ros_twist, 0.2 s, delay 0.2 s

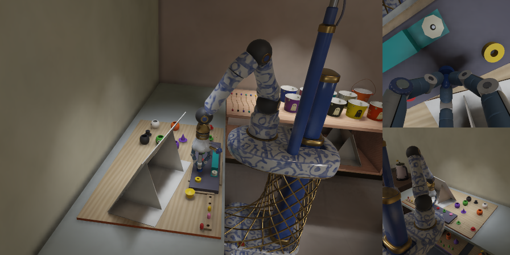R 351 221 65, 0 0 -100, 86 50 0, 8, tips 0 -12 146, 11 6 146, -10 6 146. Base. Camera 309 1219 787, 8 -88 -47, -99 -12 6

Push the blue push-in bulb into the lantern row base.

twist: {linear: {x: 0.000, y: 0.000, z: 0.000}, angular: {x: 0.00, y: 0.00, z: 0.00}}
gripper: {position: 0.000}
thumb: {thumb_x: 0.000, thumb_y: 0.000, thumb_z: 0.000}
index: {index_x: -0.004, index_y: 0.005, index_z: 0.005}
middle: {middle_x: -0.003, middle_y: -0.005, middle_z: 0.001}
cmd_vel: {linear: {x: 0.000, y: 0.000}, angular: {z: 0.00}}
